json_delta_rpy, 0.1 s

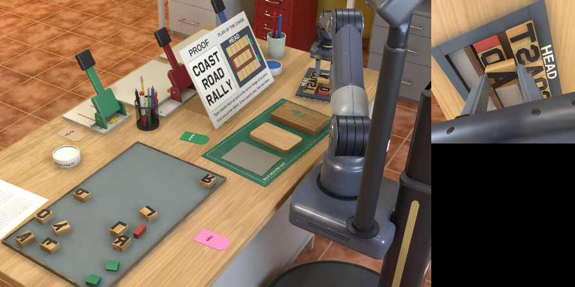R 378 -534 77, 0 0 -100, 99 15 0, 41. Base. Camera -408 1408 1189, 45 -69 -57, -84 -55 0

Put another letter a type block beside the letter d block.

{"arm": {"position": {"x": -2.9, "y": -5.1, "z": -1.8}, "rotation": {"roll": 0.2, "pitch": 0.3, "yaw": 1.0}, "grip": 0.32}}
